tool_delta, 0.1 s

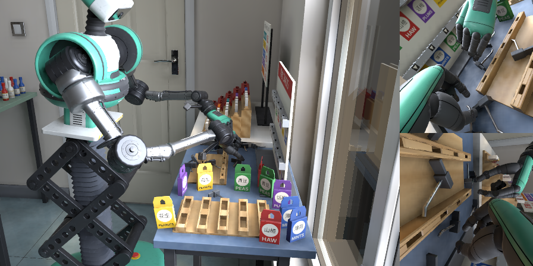R 151 550 1288, 66 71 23, -32 -1 95, 10, tips 15 29 124, 15 64 125, 6 44 74, -10 40 66, -21 39 60. L 95 543 1419, 16 98 -15, -71 21 67, 12, tips 15 -28 124, 15 -66 126, 6 -44 74, -10 -40 66, -22 -39 60. Base. Camera 583, 0 33 94, 100 0 0

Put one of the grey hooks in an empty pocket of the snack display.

Rt499499500i499500500m500500500l500500500 L498500506499500497501t500500500i500500500m500500500r500500500l500500500 B500500500
